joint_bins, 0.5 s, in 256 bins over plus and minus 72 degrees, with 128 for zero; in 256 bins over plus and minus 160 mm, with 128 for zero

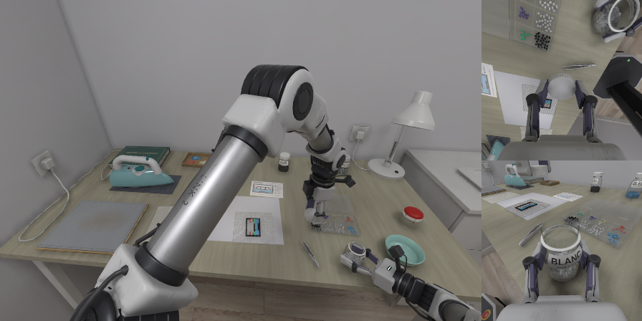R joints 86 -20 41 95 -63 46, 656 181 36, 4 97 -24, 100 -4 -1, 55. L joints 130 8 86 -9 -44 148, 615 313 140, -1 1 -100, -54 -84 0, 48. Torso joints 589. Camera 114 71 672, 53 65 -55, 77 -64 0

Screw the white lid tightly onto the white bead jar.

128 128 128 128 128 128 130 121 107 114 146 121 143 101 128
